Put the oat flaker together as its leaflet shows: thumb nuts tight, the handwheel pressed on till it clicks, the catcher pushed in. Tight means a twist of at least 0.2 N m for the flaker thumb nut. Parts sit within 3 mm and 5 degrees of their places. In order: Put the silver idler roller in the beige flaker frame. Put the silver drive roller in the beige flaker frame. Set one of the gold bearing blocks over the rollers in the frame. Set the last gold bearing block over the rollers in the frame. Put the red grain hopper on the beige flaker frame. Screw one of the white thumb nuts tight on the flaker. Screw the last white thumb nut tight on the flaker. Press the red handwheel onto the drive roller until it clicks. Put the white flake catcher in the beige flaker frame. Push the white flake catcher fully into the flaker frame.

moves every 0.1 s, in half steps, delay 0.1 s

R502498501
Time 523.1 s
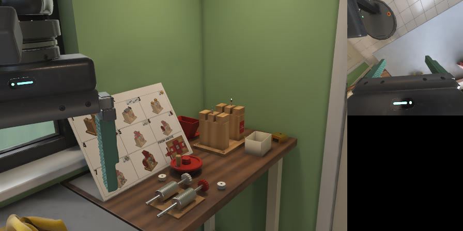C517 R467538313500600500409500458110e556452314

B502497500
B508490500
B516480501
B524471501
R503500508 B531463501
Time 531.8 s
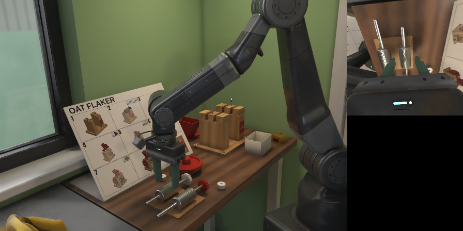C517 R489614450500600500425500566054e560494438

R502532501
R504516502
hold
hold
R500498500
R500498500500502500460
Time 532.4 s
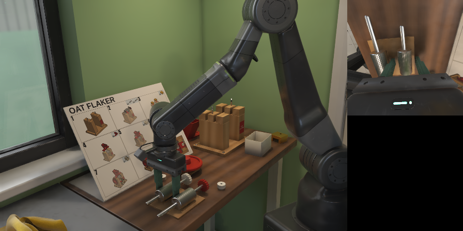C517 R489621450499600500425499566054e554496438

R502498501500502500460
R502500501500500500460
hold
R502500501500500500460
R502498501500500500490
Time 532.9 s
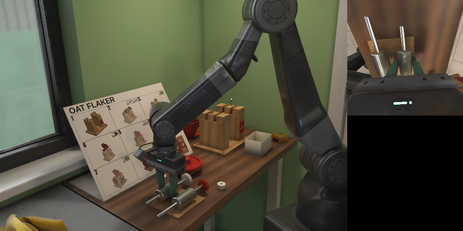C517 R489621450500600500426499567035e554497438

R502494501500500500490
R502470501500500500490
R502444501
R502434501
R502438501
R500460500
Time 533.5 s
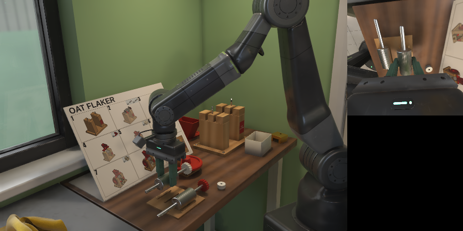C517 R490610450500600500426499567035e560494438

hold
R500496500
hold
hold
hold
R512472518
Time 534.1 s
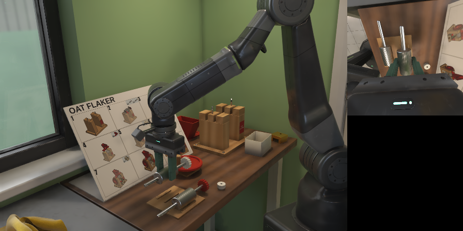C517 R489607450500600500426500567035e563493438

R522444537
R531420556
R534410564
R537404567
R538406570
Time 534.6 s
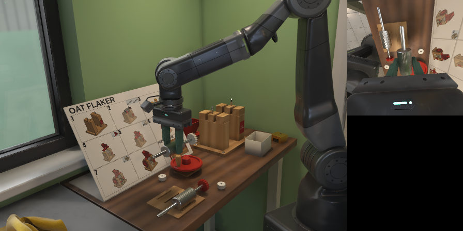C517 R497586465499600500426499567035e578489442

R542412578
R546422584
R549436591
R552450599
R556468605
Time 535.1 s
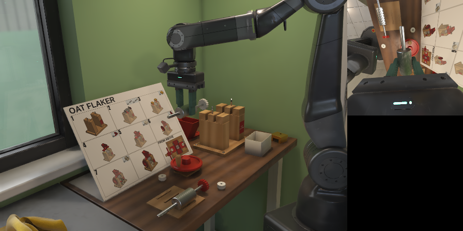C517 R508569485499600500426499567035e587487444

R557484608
R557496608
R557504608501498498500
R557512608
R557518608
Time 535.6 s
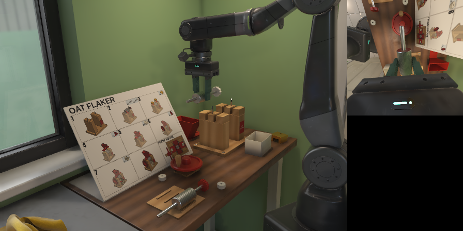C517 R524567517500600499425500566035e586488451

R558528606
R555536603
R551540597
R547540586
R532544559
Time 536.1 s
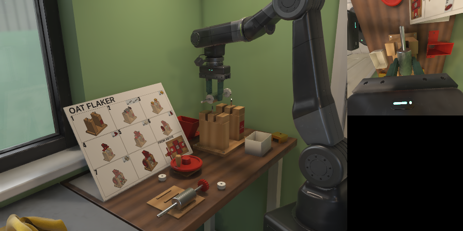C517 R537576542500600499425500566035e581490463

R516544528
R507528509
hold
hold
hold
hold
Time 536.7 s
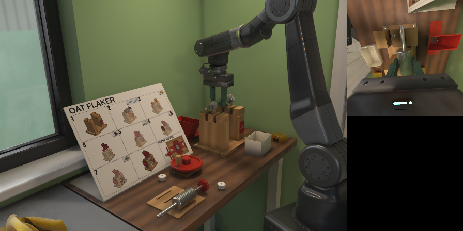C517 R541584548500600500425500566035e578493470

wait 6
R501496498
hold
hold
R503498499
R504500502500502500500
R502502501
R501500498
R500498496
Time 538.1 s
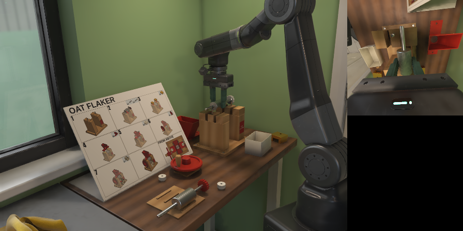C517 R541585549500600500426500567035e578493471

R500498496
R501502498
R502504501
R502508501
R501512498
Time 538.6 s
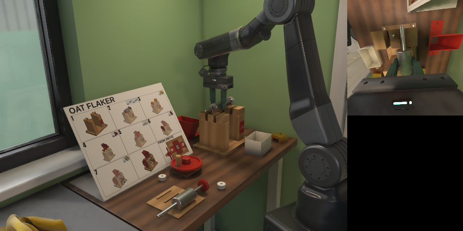C517 R541586549500600500426500567035e578493471

R502514496
R502516496
R501520498
R501522498
R503518499
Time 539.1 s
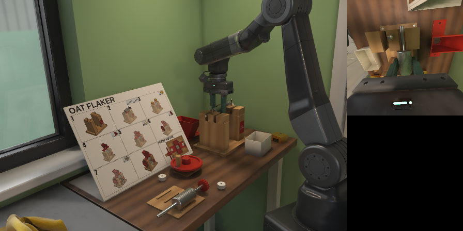C517 R540593548500600500426500567035e576494473

R503510499
R501502498
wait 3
R503498499500500500514
R503498499500500500512
R501498498
hold
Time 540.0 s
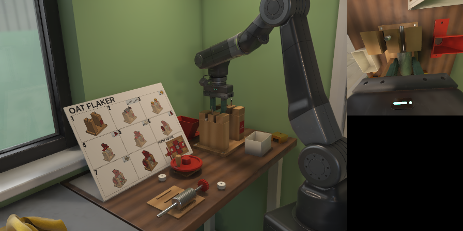C517 R541595548500600500426500567035e576494473

R501498498
hold
R501488498
R501470498
R503458499
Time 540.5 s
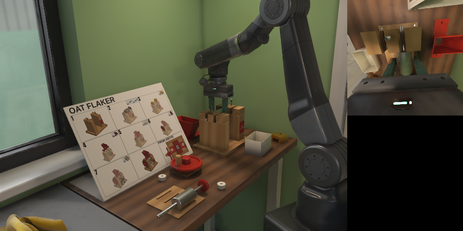C517 R540594548500600500426500567047e576494473

R503456499
R501468498
R502484496
hold
hold
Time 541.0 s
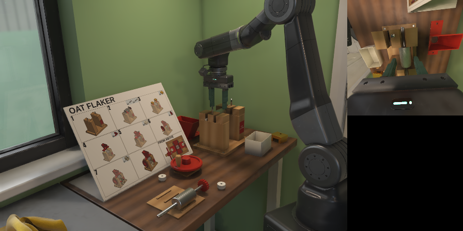C517 R541585548500600500426500567047e578493471

hold
R492484473500500500506
R480466444
R473450418
R468444405
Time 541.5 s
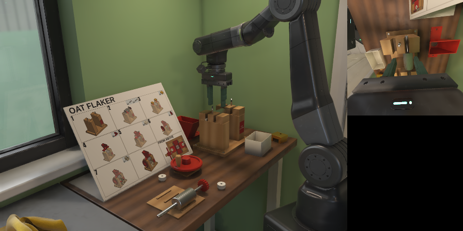C517 R538580540500600500426500567047e579491466

R464444397
R462450393
R461460389
R462470387
R460480386499500502500
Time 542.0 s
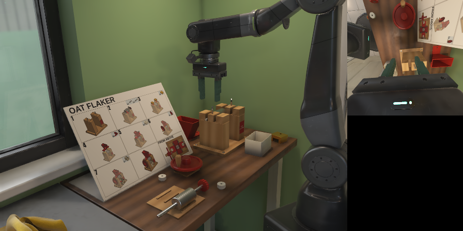C517 R527567512500600500426500567053e589487448

R461488385
R461498385
R458510386
R459522388
R460534391498502499500
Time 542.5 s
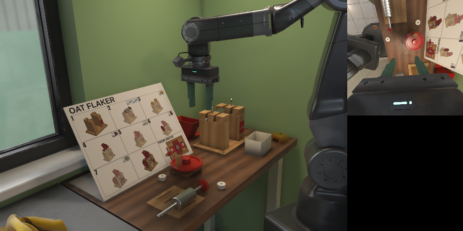C517 R516567480500600501426499567053e597486441

R461550395
R463562401
R466570404
R468576409
R470582416
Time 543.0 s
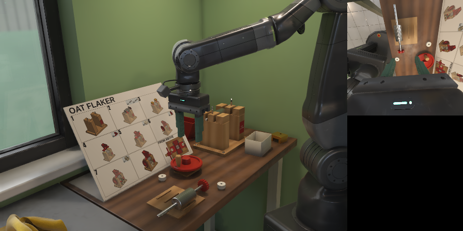C517 R506582453501600501426500567053e592487440

R474584427
R481578451
R492566477
R499538493
R501512498499500502500
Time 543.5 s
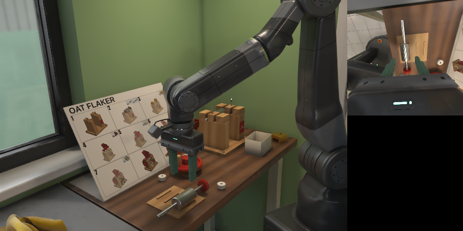C517 R501602439501600501426500567053e577489436

hold
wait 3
R501500503
R502500505
hold
hold
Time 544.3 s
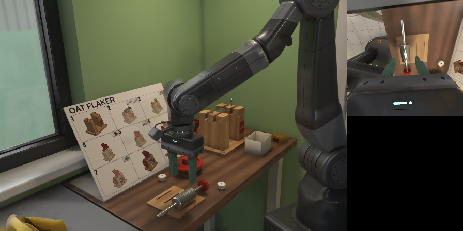C517 R501603439500600500426500567053e576489436

hold
R501524503
R500550504
R501562503
R502558501
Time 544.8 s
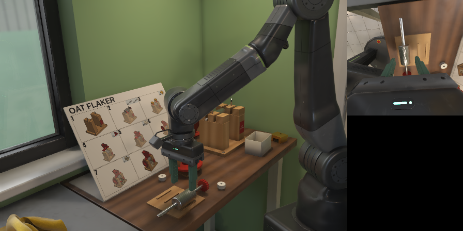C517 R501610440500600500426500567053e572490436

R502546501
R502530501
R502514501
hold
hold
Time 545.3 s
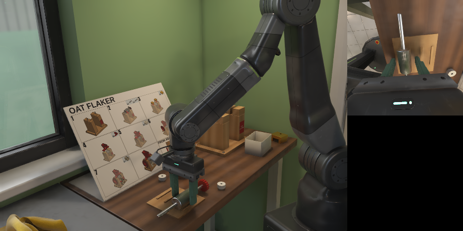C517 R501619440500600500426500567053e564493434

hold
R501500503500498500460
R501500503500498500460
R502498501500500500460
hold
R502498501500500500460
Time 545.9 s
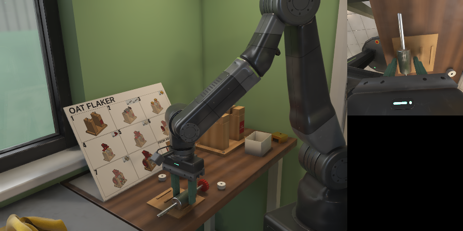C517 R501619440500600500426500567036e564493434

R499500502500500500490
R499484502499500502490
R499458502499500502490
R502438501
R502432501
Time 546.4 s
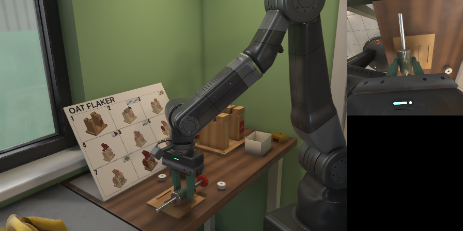C517 R501612440499600500426500567035e570491435

R502448501
R502474501
hold
hold
R511480522503500503500
